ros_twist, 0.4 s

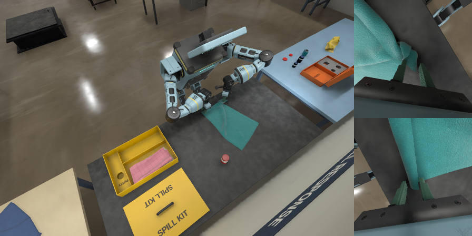R 324 -104 837, 5 0 -100, 100 -2 5, 33. L 325 121 841, 6 0 -100, -59 81 -3, 33. Base. Camera 902 -655 1973, -48 24 -85, 52 85 -6

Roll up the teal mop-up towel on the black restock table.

right_twist: {linear: {x: 0.007, y: 0.012, z: 0.124}, angular: {x: 0.00, y: 0.03, z: 0.00}}
right_gripper: {position: 0.033}
left_twist: {linear: {x: 0.007, y: -0.011, z: 0.123}, angular: {x: -0.04, y: 0.02, z: 0.66}}
left_gripper: {position: 0.033}
cmd_vel: {linear: {x: 0.000, y: 0.000}, angular: {z: 0.000}}
